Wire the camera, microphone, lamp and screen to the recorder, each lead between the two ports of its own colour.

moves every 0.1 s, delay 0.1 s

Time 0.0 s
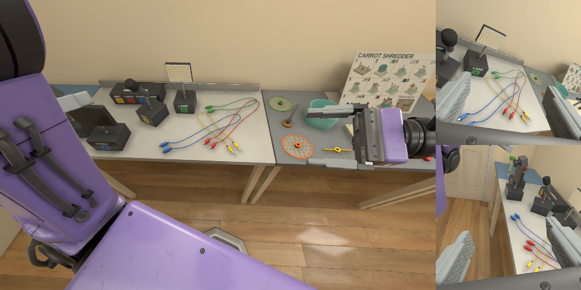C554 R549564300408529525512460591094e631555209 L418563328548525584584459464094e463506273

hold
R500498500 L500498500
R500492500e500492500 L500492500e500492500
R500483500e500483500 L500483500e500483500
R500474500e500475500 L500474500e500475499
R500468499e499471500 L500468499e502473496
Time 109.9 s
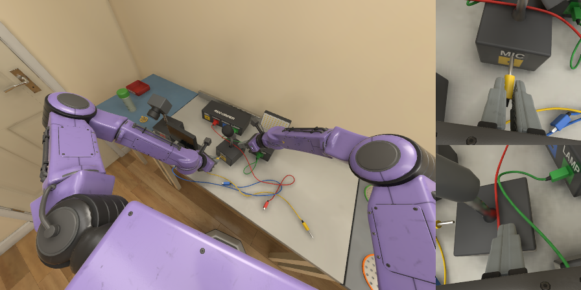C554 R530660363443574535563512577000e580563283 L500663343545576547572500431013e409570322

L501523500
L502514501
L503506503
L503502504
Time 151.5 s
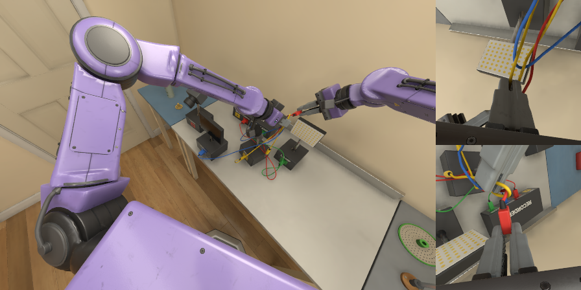C554 R581600361459577549454436562011e608536253 L569608352580558516467519592003e455535320

hold
hold
hold
hold
L497494498
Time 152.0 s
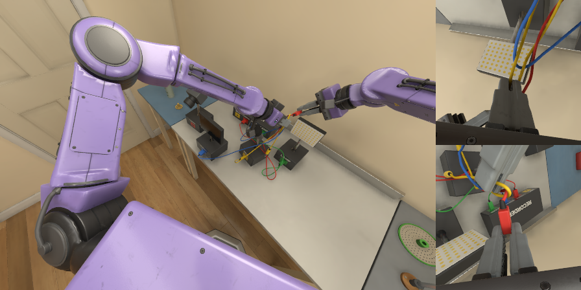C554 R581600361459577549454436562011e608536253 L569608352580558516467519593003e455535320

L493486496
L487476493
L481470489
L474466486
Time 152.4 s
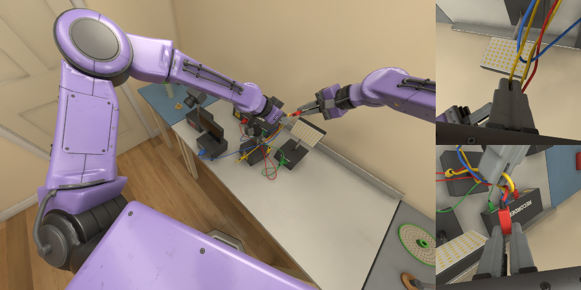C554 R581600361458577549454436562011e608536253 L565601350580558517467519592003e451530316

L468466483
L462469480
L459474478499501500500
L459480478
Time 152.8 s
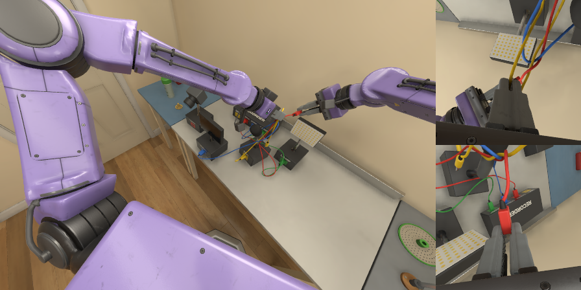C554 R581600361458577549454436562011e608536253 L553591344580558517467519592003e438522309

L461484479
L468490482
L475494486
L486497491
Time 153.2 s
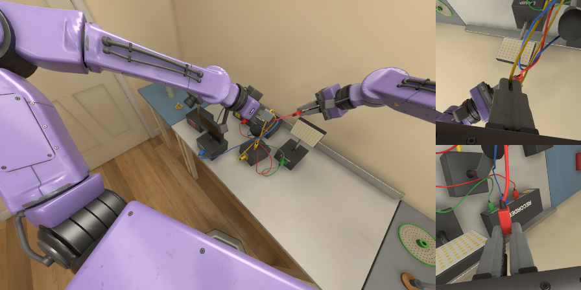C554 R581600361458577549454436562011e609536253 L543587338580558516468520593003e428520303

hold
hold
hold
hold
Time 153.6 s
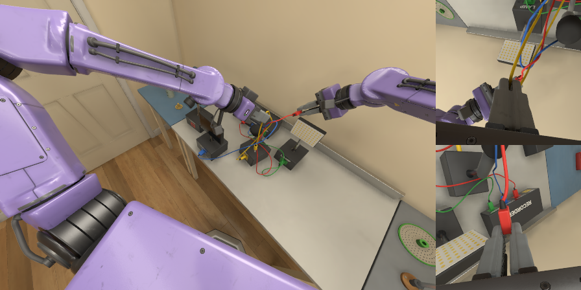C554 R581600361459577549454436562011e608536253 L540586337580558516468520593003e425520300

hold
hold
hold
hold
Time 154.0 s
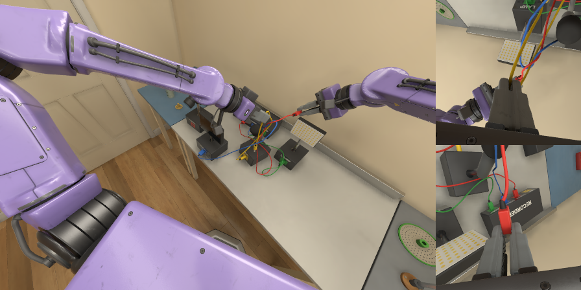C554 R581600361459577549454436562011e608536253 L540586337580558516468520593003e425520301

hold
hold
hold
L494499503500506501500
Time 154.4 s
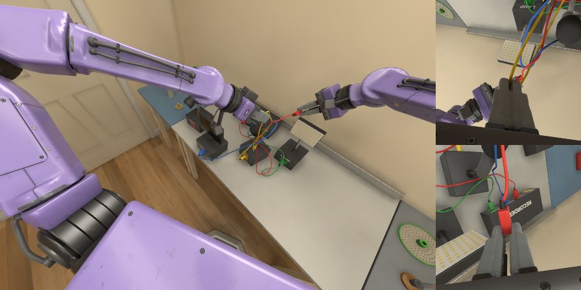C554 R581600361459577549454436562011e608536253 L540586337580558516468520593003e425520301

L487499507500512502500
L478499514500518504500
L470499518500521505500
L463499519500523505500
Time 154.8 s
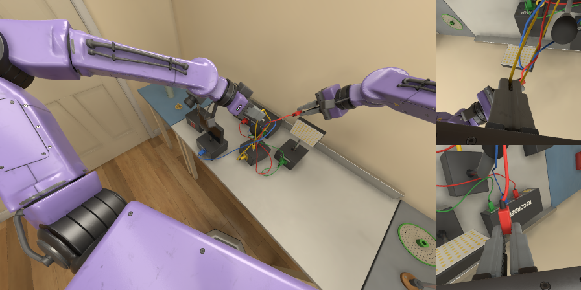C554 R581600361459577549454436562011e608536253 L534586340579562502483518597003e417529307

L458500516500524506500
L456501511501524506500
L455502505501524506500
L456503496502524506500
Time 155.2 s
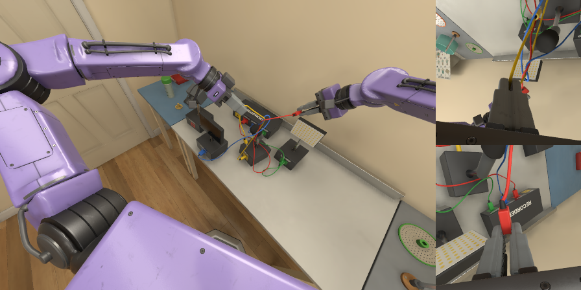C554 R581600361459577549454436562011e608536253 L522586345573566484506518598003e411538310

L458504487502524506500
L464506477503524506500
L472507469503524506500
L484508462503522506500
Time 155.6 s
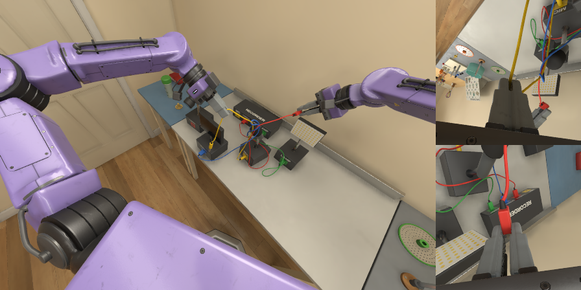C554 R581600361459577549454436562011e609536253 L507588339560572465534516593003e406543309

L495508459503520505500
L507508459502515504500
L515507462502510503500
L521506468501505502500
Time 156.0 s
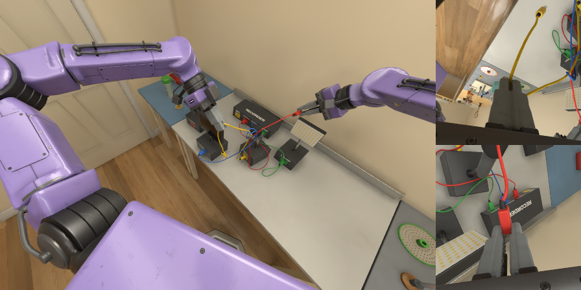C554 R581600361459577549454436562011e608536253 L508591325549576457551515585003e407541309

L523505474
L522503480
L518502485e511497505
L511501492
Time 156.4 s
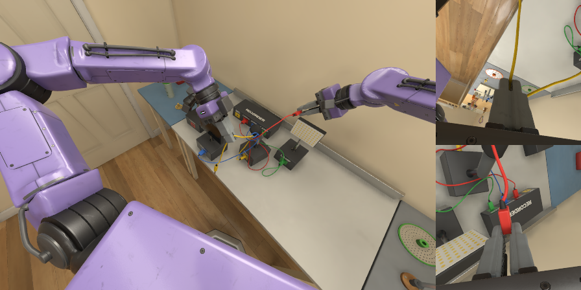C554 R581600361459577549454436562011e608536253 L514592318547577456553516584003e411538311

L505500496
hold
hold
hold
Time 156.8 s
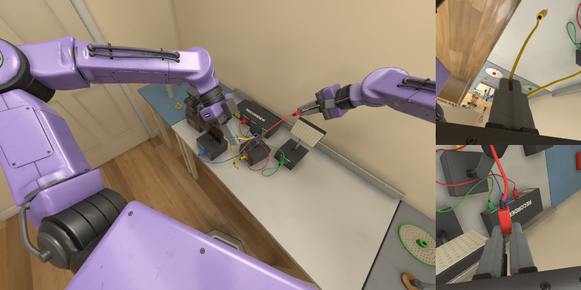C554 R581600361459577549454436562011e608536253 L516593317547576456552515584003e413538311

hold
hold
hold
hold
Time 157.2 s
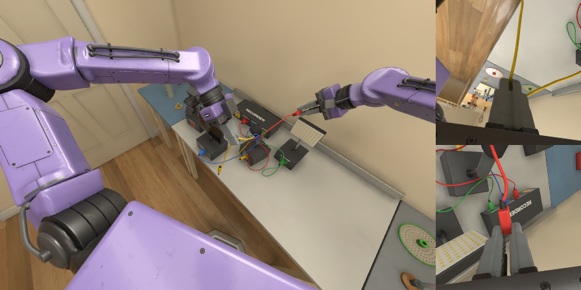C554 R581600361459577549454436562011e608536253 L516593317547576456552515584003e413538311

hold
hold
hold
hold
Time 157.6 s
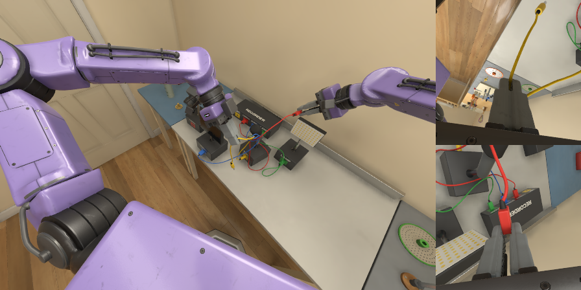C554 R581600361459577549454436562011e608536253 L516592317547576456552515584003e413538311

hold
hold
hold
hold
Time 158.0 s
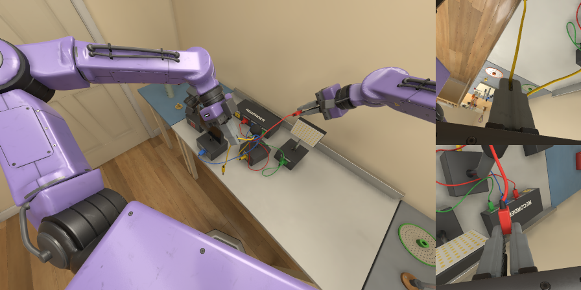C554 R581600361459577549454436562011e608536253 L516592317547576456552515584003e413538311

hold
hold
hold
hold
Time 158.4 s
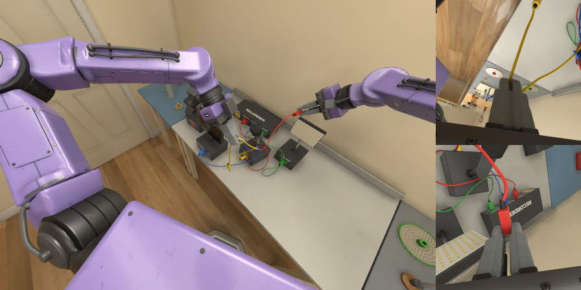C554 R581600361459577549454436562011e608536253 L516592317547576456552515584003e413538311

hold
hold
hold
hold
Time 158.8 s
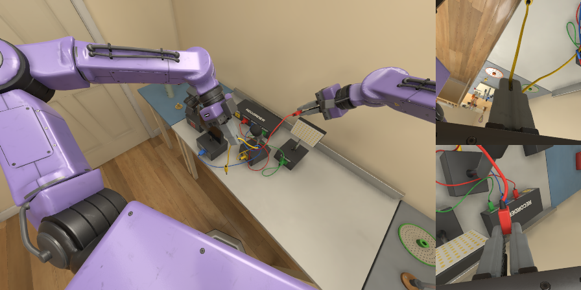C554 R581600361459577549454436562011e608536253 L516592317547576456552515584003e413538311

hold
hold
hold
hold
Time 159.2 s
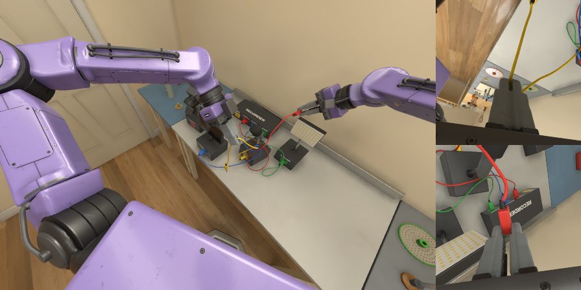C554 R581600361459577549454436562011e608536253 L516592317547576456552515584003e413538311

hold
hold
hold
hold
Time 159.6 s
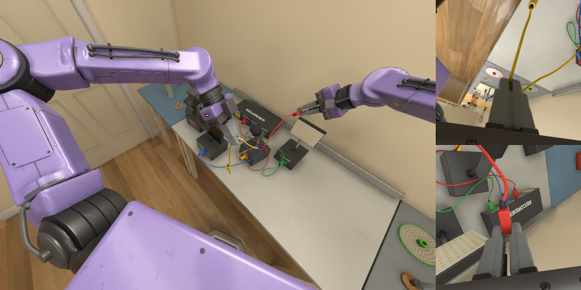C554 R581600361459577549454436562011e608536253 L516592317547576456552515584003e413538311

hold
hold
hold
hold
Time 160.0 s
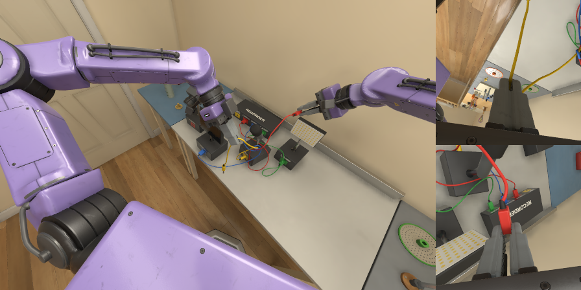C554 R581600361459577549454436562011e608536253 L516592317547576456552515584003e413538311

hold
hold
hold
hold
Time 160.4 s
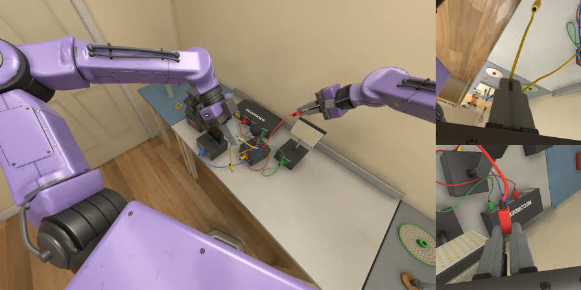C554 R581600361459577549454436562011e608536253 L516592317547576456552515584003e413538311

hold
hold
hold
hold
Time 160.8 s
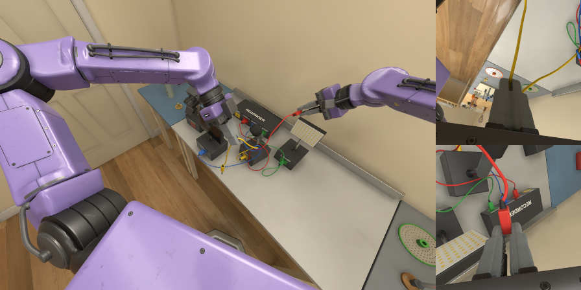C554 R581600361459577549454436562011e608536253 L516592317547576456552515584003e413538311

hold
hold
hold
hold
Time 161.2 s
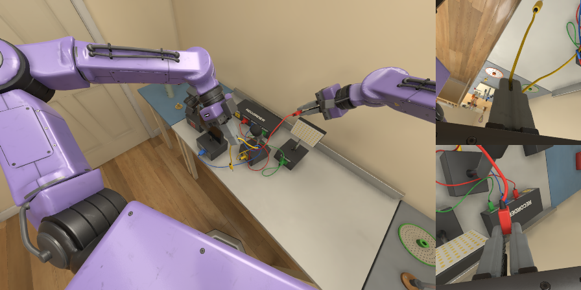C554 R581600361459577549454436562011e608536253 L516592317547576456552515584003e413538311

hold
hold
hold
hold
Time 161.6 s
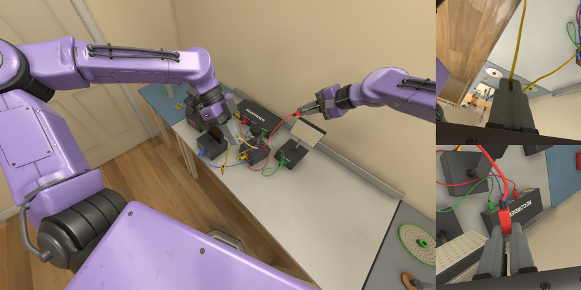C554 R581600361459577549454436562011e608536253 L516592317547576456552515584003e413538311

hold
hold
hold
hold
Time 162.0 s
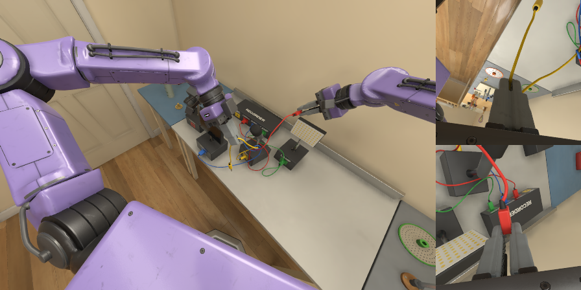C554 R581600361459577549454436562011e608536253 L516592317547576456552515584003e413538311

hold
hold
hold
hold
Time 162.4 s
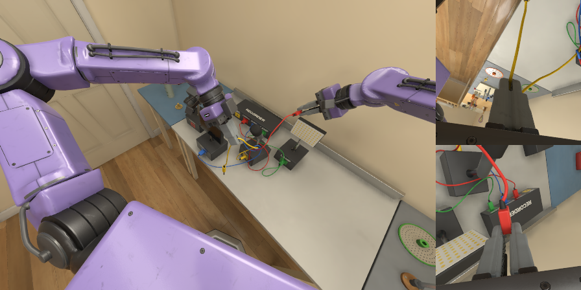C554 R581600361459577549454436562011e608536253 L516592317547576456552515584003e413538311

hold
hold
hold
hold
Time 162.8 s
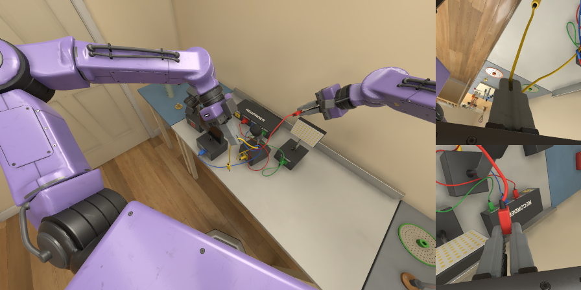C554 R581600361459577549454436562011e608536253 L516592317547576456552515584003e413538311

hold
hold
hold
hold
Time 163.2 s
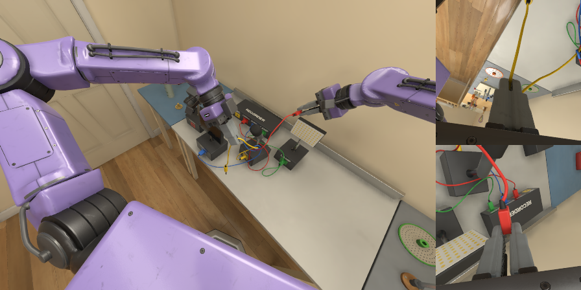C554 R581600361459577549454436562011e608536253 L516592317547576456552515584003e413538311

hold
hold
hold
hold
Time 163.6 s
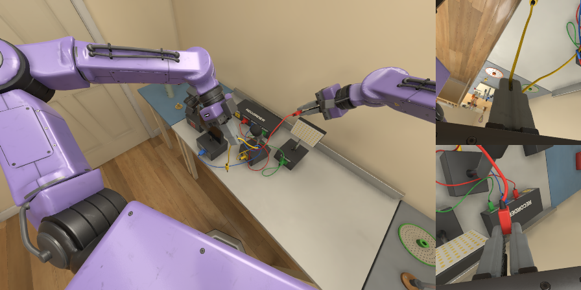C554 R581600361459577549454436562011e608536253 L516592317547576456552515584003e413538311

hold
hold
hold
hold
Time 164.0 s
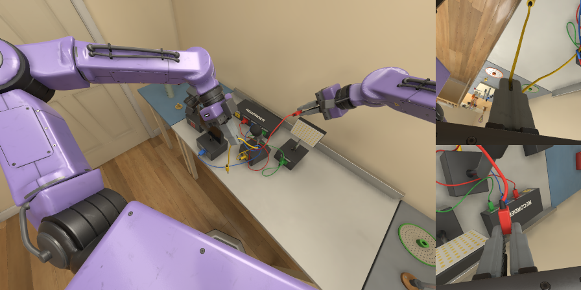C554 R581600361459577549454436562011e608536253 L516592317547576456552515584003e413538311

hold
hold
hold
hold
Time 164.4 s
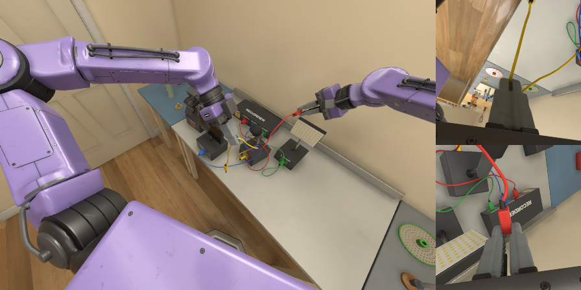C554 R581600361459577549454436562011e608536253 L516592317547576456552515584003e413538311

hold
hold
hold
hold
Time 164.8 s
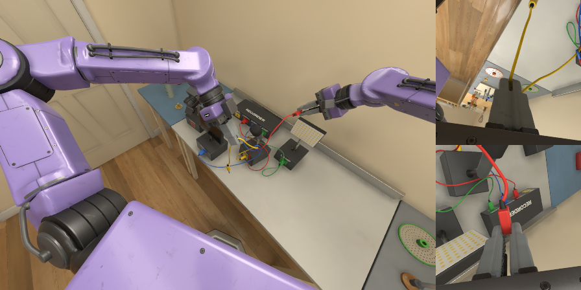C554 R581600361459577549454436562011e608536253 L516592317547576456552515584003e413538311

hold
hold
hold
hold
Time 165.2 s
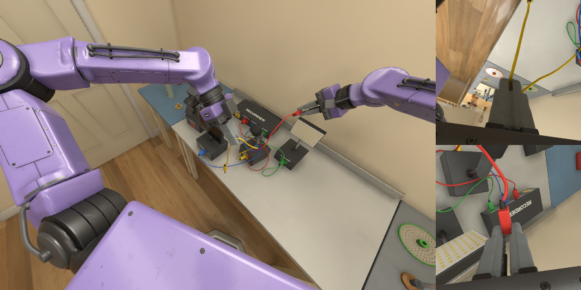C554 R581600361459577549454436562011e608536253 L516592317547576456552515584003e413538311

hold
hold
hold
hold
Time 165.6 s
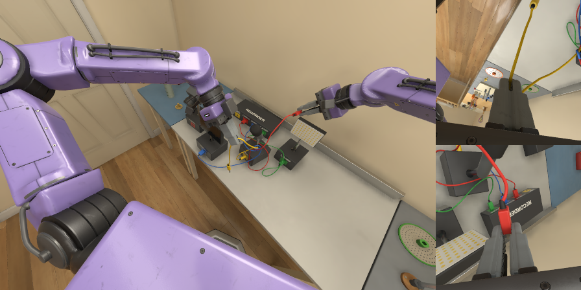C554 R581600361459577549454436562011e608536253 L516592317547576456552515584003e413538311

hold
hold
hold
hold
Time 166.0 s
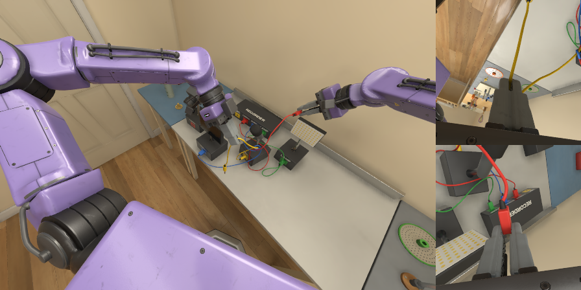C554 R581600361459577549454436562011e608536253 L516592317547576456552515584003e413538311

hold
hold
hold
hold
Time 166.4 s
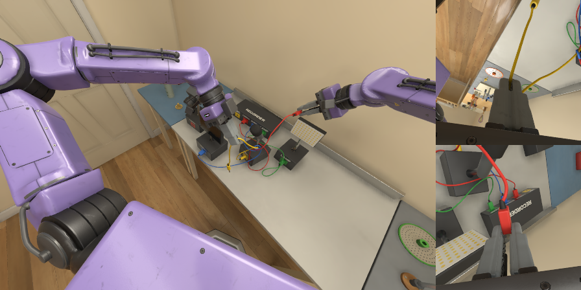C554 R581600361459577549454436562011e608536253 L516592317547576456552515584003e413538311

hold
hold
hold
hold
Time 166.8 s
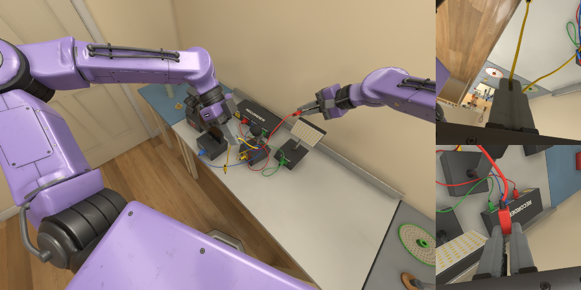C554 R581600361459577549454436562011e608536253 L516592317547576456552515584003e413538311

hold
hold
hold
hold
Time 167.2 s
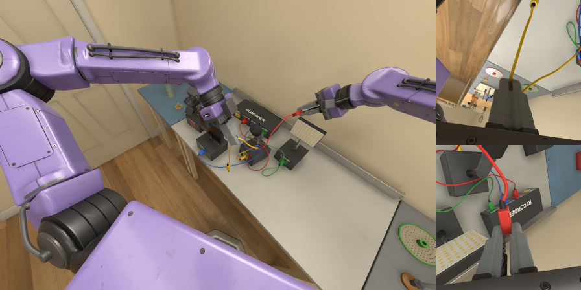C554 R581600361459577549454436562011e608536253 L516592317547576456552515584003e413538311

hold
hold
hold
hold
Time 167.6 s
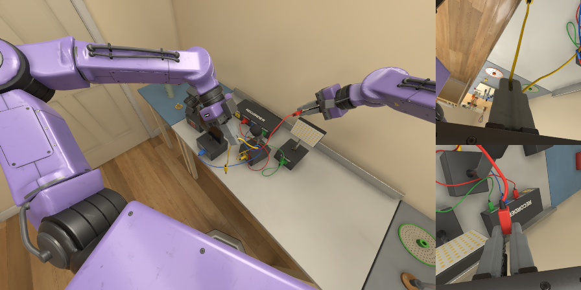C554 R581600361459577549454436562011e608536253 L516592317547576456552515584003e413538311

hold
hold
hold
hold
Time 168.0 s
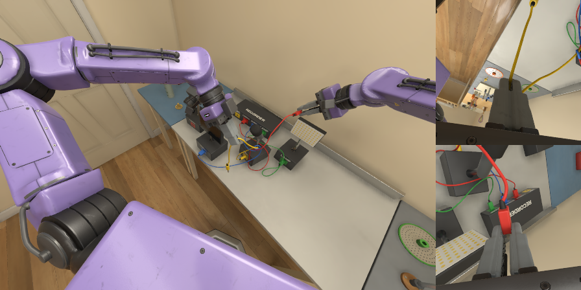C554 R581600361459577549454436562011e608536253 L516592317547576456552515584003e413538311

hold
hold
hold
hold
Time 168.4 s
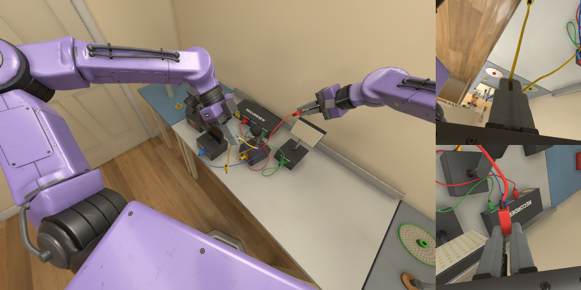C554 R581600361459577549454436562011e608536253 L516592317547576456552515584003e413538311

hold
hold
hold
hold
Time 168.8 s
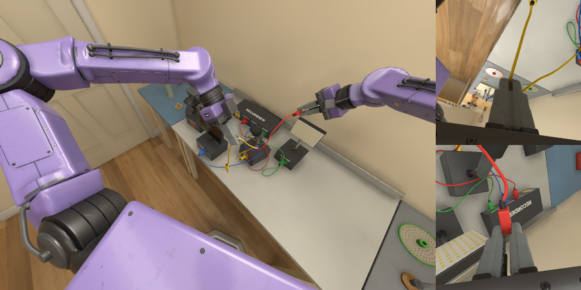C554 R581600361459577549454436562011e608536253 L516592317547576456552515584003e413538311

hold
hold
hold
hold
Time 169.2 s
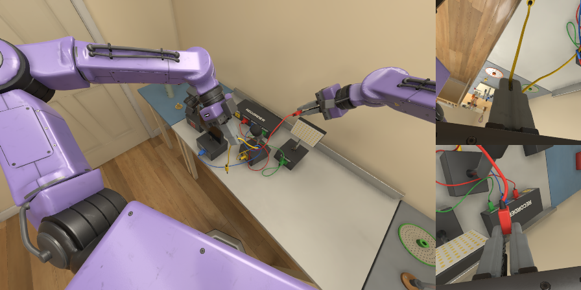C554 R581600361459577549454436562011e608536253 L516592317547576456552515584003e413538311

hold
hold
hold
R500501498500500499500
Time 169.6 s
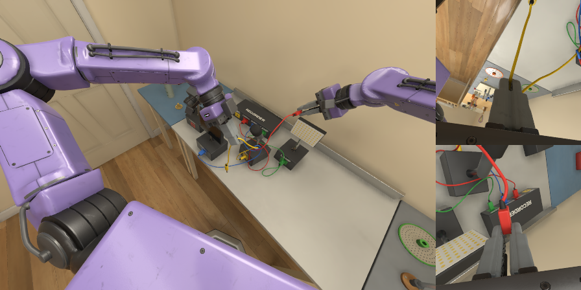C554 R581600361459577549454436562011e608536253 L516592317547576456552515584003e413538311

R498509492499499497500
R496519484497498495500
R493532475495497493500
R491540468493496491500
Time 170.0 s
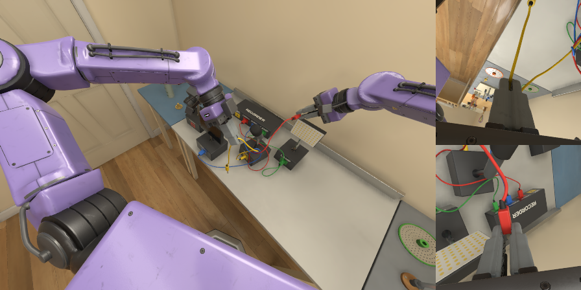C554 R580604358461579547451439562011e608535253 L516592317547576456552515584003e413538311

R489547462492495489500
R488550460491494488500
R488552458490494488500e487492506
R489552458490494488500
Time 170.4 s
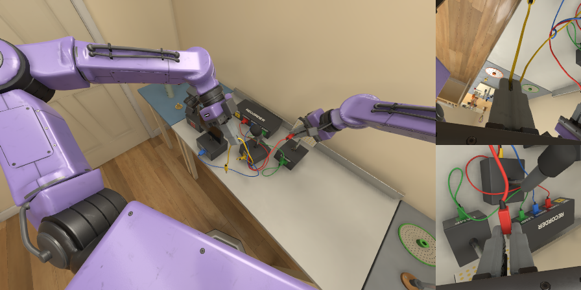C554 R576620346469587537440451564011e605532252 L516592317547576456552515584003e413538311

R489551458490494489500
R489551458490493489500
R488551458490493489500
R488551457490493489500
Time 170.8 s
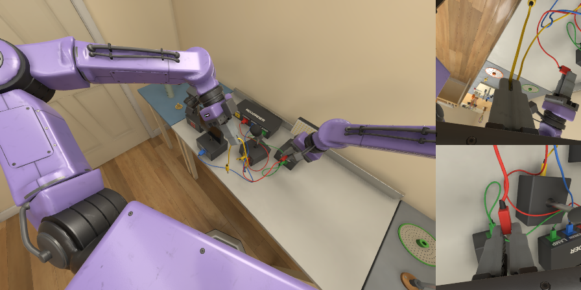C554 R572640330480595523429470563011e597530258 L516593317547576456552515584003e413538311

R488550457490494489500
R488549457490494490500
R488549457490494490500
R488547459490494491500
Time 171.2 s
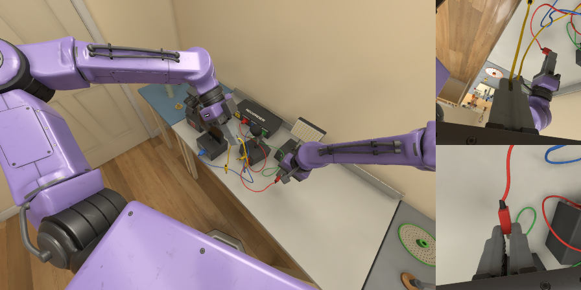C554 R569655317489599512422484561011e588530264 L516593317547576456552515584003e413538311

R489544464490494492500
R492539471492495493500
R495534482494496495500
R498529491
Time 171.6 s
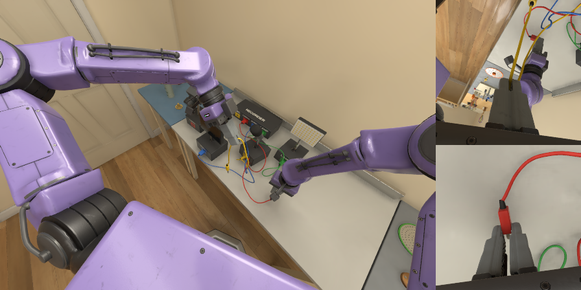C554 R565670305499600501418498557011e576536273 L516593317547576456552515584003e413538311

R499521498
R500514500
R500508500501500500500
R500505500501500500519
